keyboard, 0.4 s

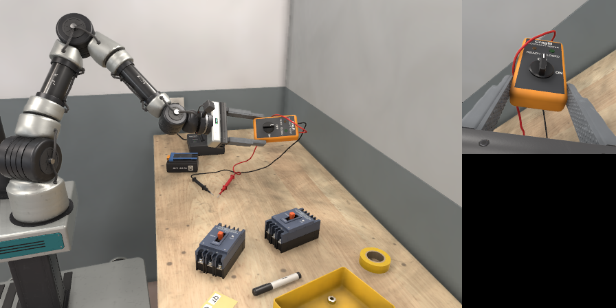R 91 384 1068, 93 22 30, 5 73 -68, 76. Camera 617, 0 40 92, 100 0 0

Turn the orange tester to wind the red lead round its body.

> a4 r12 w3 i6 x10
